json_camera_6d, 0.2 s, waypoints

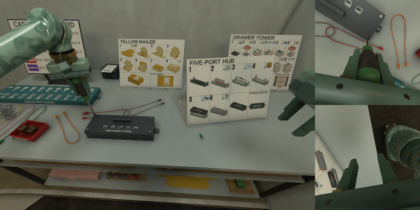R 335 46 295, 0 74 67, -5 67 -74, 38. L -292 -52 465, -1 74 67, -96 18 -21, 29. Base. Camera 466, 0 -74 -68
{"right": {"position": [0.335, 0.046, 0.295], "rotation": [0.999, 0.032, -0.039, -0.051, 0.673, -0.738], "gripper": 0.038}, "left": {"position": [-0.292, -0.052, 0.465], "rotation": [0.280, 0.650, -0.707, -0.960, 0.182, -0.213], "gripper": 0.029}, "base": [0.000, 0.000, 0.000]}

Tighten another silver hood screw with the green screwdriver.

{"right": {"position": [0.335, 0.046, 0.295], "rotation": [0.999, 0.032, -0.039, -0.051, 0.673, -0.738], "gripper": 0.038}, "left": {"position": [-0.293, -0.048, 0.467], "rotation": [-0.195, 0.664, -0.722, -0.981, -0.139, 0.136], "gripper": 0.019}, "base": [0.000, 0.000, 0.000]}
